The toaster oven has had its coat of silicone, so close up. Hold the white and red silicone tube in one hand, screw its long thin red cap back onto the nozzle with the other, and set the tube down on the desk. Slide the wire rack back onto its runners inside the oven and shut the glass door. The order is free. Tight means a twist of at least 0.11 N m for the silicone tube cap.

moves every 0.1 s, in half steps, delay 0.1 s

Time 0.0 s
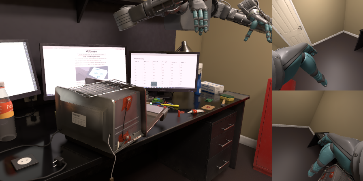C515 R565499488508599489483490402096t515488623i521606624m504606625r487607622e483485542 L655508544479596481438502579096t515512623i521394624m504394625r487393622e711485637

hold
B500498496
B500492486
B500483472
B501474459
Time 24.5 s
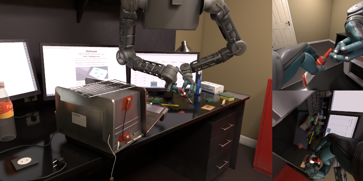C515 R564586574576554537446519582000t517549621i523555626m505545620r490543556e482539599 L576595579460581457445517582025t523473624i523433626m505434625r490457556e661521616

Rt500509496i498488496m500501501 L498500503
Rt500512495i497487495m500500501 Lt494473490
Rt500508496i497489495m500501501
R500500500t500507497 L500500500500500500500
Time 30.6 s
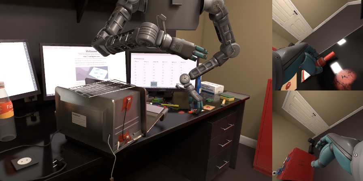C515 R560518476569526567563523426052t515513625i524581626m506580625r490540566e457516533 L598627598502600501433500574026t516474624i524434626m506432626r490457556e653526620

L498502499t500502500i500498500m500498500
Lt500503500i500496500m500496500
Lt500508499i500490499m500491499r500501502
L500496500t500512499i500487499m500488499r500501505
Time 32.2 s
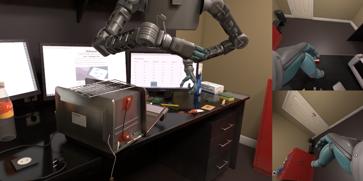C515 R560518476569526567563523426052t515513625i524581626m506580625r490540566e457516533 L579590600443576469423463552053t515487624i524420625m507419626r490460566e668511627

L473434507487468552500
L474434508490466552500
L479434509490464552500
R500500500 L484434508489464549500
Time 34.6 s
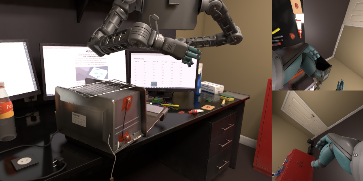C515 R551519472571526565561523424052t515513625i524581626m506580625r490540566e451516532 L580538597484489402470406515053t515487624i524420625m507419626r490460566e662504634

B529459469
B534455464
B539452461
B543450459
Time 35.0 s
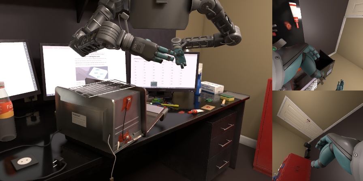C515 R522519457577526558553523418052t515513625i524581626m506580625r490540566e430516527 L563538579475489404472406518053t515487624i524420625m507419626r490460566e650504610

B546449457
B547450456
B548452457
B549456459
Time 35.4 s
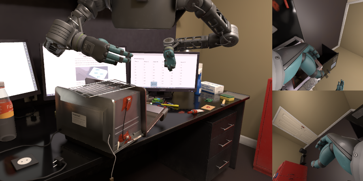C515 R484518439584526547542523412052t515513625i524581626m506580625r490540566e402516521 L540538554462489408475406522053t515487624i524420625m507419626r490460566e630504575

L500500500 B548460461
B545464463
B540469467
B535474472
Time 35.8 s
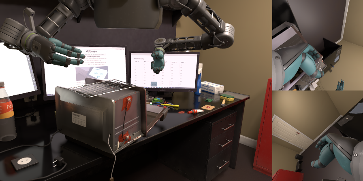C515 R446518423590526536531523408052t515513625i524581626m506580625r490540566e372516515 L517538530451489413478406525053t515487624i524420625m507419626r490460566e606504535

B529480478
B522486483
B514492489
B506496495
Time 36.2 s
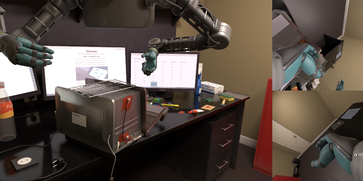C515 R432518417591526532526523406052t515513625i524581626m506580625r490540566e363516513 L508538521447489416479406526053t515487624i524420625m507419626r490460566e597504523

hold
hold
hold
hold
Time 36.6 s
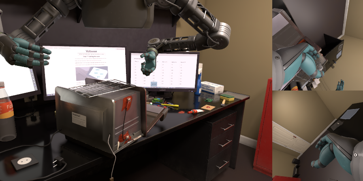C515 R431518417591526531526523406052t515513625i524581626m506580625r490540566e362516513 L507538521446489416479406526053t515487624i524420625m507419626r490460566e596504520

hold
L493506507500498503500t500494500i500505500m500506499
L481514516500496507500
L463528528499494514500i500505500m500505500
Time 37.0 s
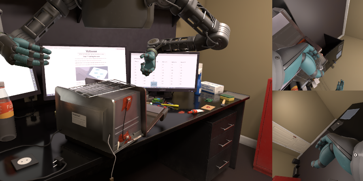C515 R431518417591526531526523406052t515513625i524581626m506580625r490540566e362516513 L506539522447488416480405526047t515485624i524422625m506423625r490460566e595505521

L449540537499490519500t500496500i500505500m500504500
L436546545500486520500
L429550547502484521500t500499500i500501500m500501500
L426552548505484521500t500490499i499504500m500505499r500500499
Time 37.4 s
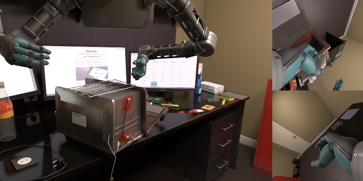C515 R431519417591526531526523406052t515513625i524581626m506580625r490540566e362516513 L495547530457481412491404525037t515480624i524428625m506427625r490460566e584514531

L426550545507484517500t500497500i500502500m500502500r499500500e410540553
L429546540508482513500t500488498i499507499m500506499r500500498e411530549
L437540533509484511500t499504501i500498500m500498501r500500501e420520543
L454530526509488509500
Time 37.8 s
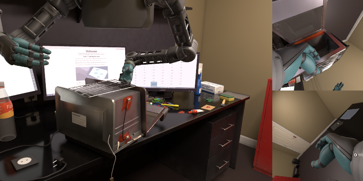C515 R431518417591526531526523406052t515513625i524581626m506580625r490540566e362516513 L480558539472480406500402521025t515472623i523432625m506432624r490460565e565523543

L473520517506494505500
L487510508t500503500
hold
hold
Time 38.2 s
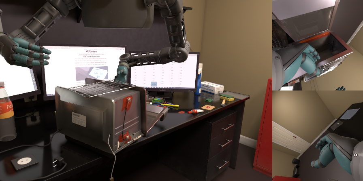C515 R431518417591526531526523406052t515513625i524581626m506580625r490540566e362516513 L474562542476483404503402517035t515478624i523428625m506428626r490460566e556524548

hold
L500498493t500497500i500503500m500503500
L498498482t501493499m500504499r500500499
L497498466500498500500t500497500m500502500r500500499
L496498458t501492499i500503500m500504499
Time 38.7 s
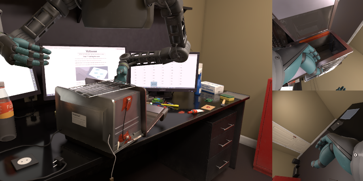C515 R431519417591526531526523406052t515513625i524581626m506580625r490540566e362516513 L474561540476483404503402517030t515476624i523430625m506431625r490460566e556524547

L494498456t500502500i500499500m499500500r500500501
L492500460i501500500m500499500r500500501
L493500465e501510481
L494500471
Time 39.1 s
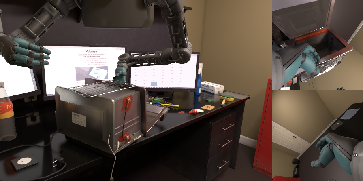C515 R431519417591526531526523406052t515513625i524581626m506580625r490540566e362516513 L473561531477483404503401517027t515474624i523431625m506432625r490460566e558525544

L495500479
L497500488
L497500493498500499500t500500501
hold
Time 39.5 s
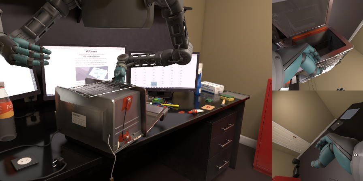C515 R431519417591526531526523406052t515513625i524581626m506580625r490540566e362516513 L472561527477483404503401517029t515476624i524431625m506432624r490460566e558527541

L498498496
Lm500497502
Lt500494500i499504500m500502502
hold
Lt500494500i500504500m500503501
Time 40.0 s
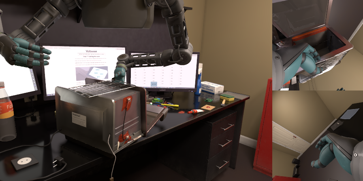C515 R431519417591526531526523406052t515513625i524581626m506580625r490540566e362516513 L472561527476483404502401517024t515473625i524433625m506434625r490460566e558527541

Lt500494499i500504500m500504500
Lt500495499i500504500m500504500
Lt500495500i500505500m500504501
Li500505500m500503501
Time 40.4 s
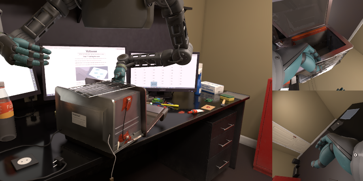C515 R431519417591526531526523406052t515513625i524581626m506580625r490540566e362516513 L472561526477483404502402517012t515466624i524438625m506440624r490460566e558527541

Lt500497500i500505500m500503501
Lt500495500i500505500m500499500
Li500505500m500498500
Lt500496500i500502500
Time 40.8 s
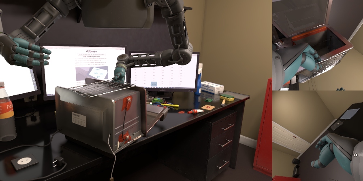C515 R431519417591526531526523406052t515513625i524581626m506580625r490540566e362516513 L472561526477483404502402517003t515461625i524444626m506442624r490460566e558527541

Lt500499499m500500501
Lt501486494i498508497m499506498r500500498
Lt503473487i496515493m499512494r500500497
Lt505466481i495520490m499516491
Lt504470484i496518491m499513493r500500497
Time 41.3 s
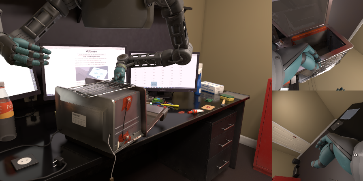C515 R431518417591526531526523406052t515513625i524581626m506580625r490540566e362516513 L472561526477483404502402517000t515459623i523445625m506445624r490460564e558527541

Lt503477489i497513494m499509496r500500497
Lt503473487i496515494m498510495
Lt504477490i501514495m500509496r500500497
Lt502477489
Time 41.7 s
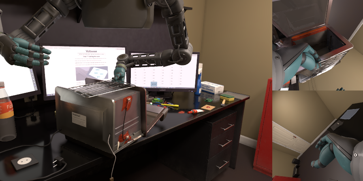C515 R431519417591526531526523406052t515513625i524581626m506580625r490540566e362516513 L472561526477483404502402517000t516459623i523445625m507445624r490460561e558527541

Lr500499497
hold
hold
Lr500499498
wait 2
L500494500
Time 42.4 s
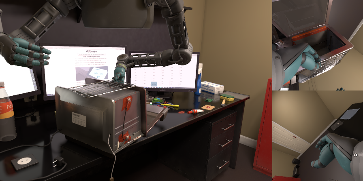C515 R431519417591526531526523406052t515513625i524581626m506580625r490540566e362516513 L472561526477483404502402517000t516459624i523445626m507445624r490458556e558527541

L500484500
L502470501500502500500
L509460504500506500500t501475488i497514494m498510495r500499500
L536464516498516499500t502471486i497515493m498511494
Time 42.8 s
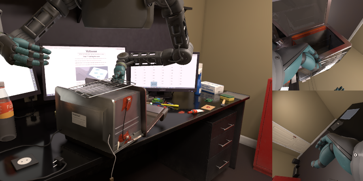C515 R431518417591526531526523406052t515513625i524581626m506580625r490540566e362516513 L472558526476483404502401517000t516459624i523445626m507445624r490458556e559526542

L563472528498528499500t503468483i497517492m498513493
L582482537498536499500t504466481m499514492e591466445
L586490538498540499500e590462437
L586494538498540499500i493514493e584456435
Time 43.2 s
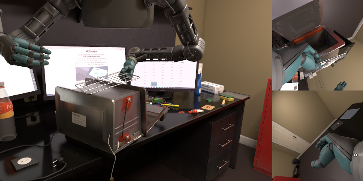C515 R431519417591526531526523406052t515513625i524581626m506580625r490540566e362516513 L483552532459484410504401516000t514460624i527447625m506445624r490457556e575520535

L588494539497540498500
L587494540497540498500
L588494539500540497500t508466481i498516492
L586494538500542497500
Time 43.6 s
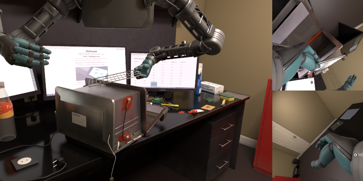C515 R431518417591526531526523406052t515513625i524581626m506580625r490540566e362516513 L501551541433485427507401514000t512459623i520446625m507445623r490457556e591510522

L586496535498542499500i500518492
L581502531500542497500
L576510525499542494500
L563524511497542493500i494511494m498515492
